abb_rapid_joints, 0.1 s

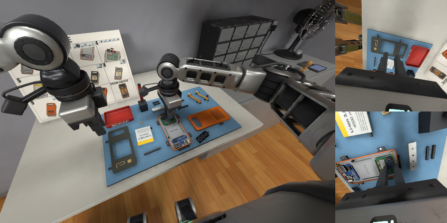R joints 74 32 -79 100 77 -94 -33, 437 -109 30, 0 0 -100, 99 16 0, 17. L joints 108 38 -98 121 104 -86 0, 348 107 140, 0 0 -100, 99 15 0, 19. Torso joints 388. Base. Head -15 47. Camera 117 -20 410, 65 -17 -74, -26 -97 0
T_ROB_R: MoveAbsJ [73.6,32.1,-79.1,99.9,76.9,-94.4,-33.2], vmax, fine, tool0;
T_ROB_R: g_MoveTo 17.2;
T_ROB_L: MoveAbsJ [107.6,37.7,-97.6,120.8,103.6,-85.9,0.4], vmax, fine, tool0;
T_ROB_L: g_MoveTo 18.7;
Set_torso [388.3];
Set_base [0.0,0.0,0.0];
Set_head [-14.9,47.5];

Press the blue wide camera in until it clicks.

T_ROB_R: MoveAbsJ [74.3,32.1,-78.5,100.2,77.7,-95.2,-33.0], vmax, fine, tool0;
T_ROB_R: g_MoveTo 26.2;
Set_base [-0.1,-0.1,0.0];
Set_head [-15.0,47.4];
